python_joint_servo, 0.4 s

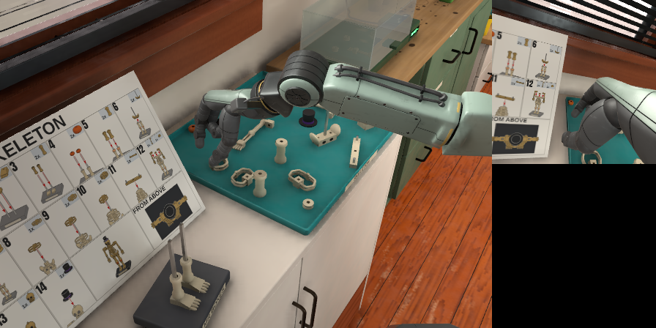R joints -13 -4 104 -18 -55 52, 600 99 124, 27 25 -93, 87 -47 13, 20, tips 20 29 149, 20 83 150, 8 53 89, -13 48 79. Torso joints 748. Camera 165 718 694, 38 -68 -63, -87 -49 0
arm.servo_j([-0.235, -0.067, 1.809, -0.312, -0.953, 0.903])
arm.gripper.move(0.020)
arm.move_thumb(0.020, 0.029, 0.149)
arm.move_index(0.020, 0.083, 0.150)
arm.move_middle(0.008, 0.053, 0.089)
arm.move_ring(-0.013, 0.048, 0.079)
torso.move(0.748)

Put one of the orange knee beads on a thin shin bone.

arm.servo_j([-0.210, 0.020, 1.659, -0.517, -0.985, 1.258])
arm.gripper.move(0.019)
arm.move_middle(0.007, 0.053, 0.089)
arm.move_ring(-0.013, 0.049, 0.079)
